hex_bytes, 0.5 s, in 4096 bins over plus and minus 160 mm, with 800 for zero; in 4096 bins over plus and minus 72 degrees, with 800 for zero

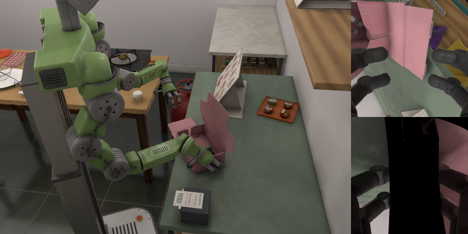R 151 1077 1045, 58 76 30, -39 -6 92, 5, tips 19 -10 128, 18 11 127, -18 10 129, -18 -10 130. L -40 1012 1398, 29 66 -69, -25 75 61, 48, tips 18 32 131, 18 -32 131, -18 -32 130, -18 32 130. Base. Camera 1098, -2 61 80, 100 4 0

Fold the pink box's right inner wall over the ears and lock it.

8027CA7F66C480D910FFF8008008008008008008008008008008008008379558C98B77F78049D5800800800800800800800800800800800800800800800
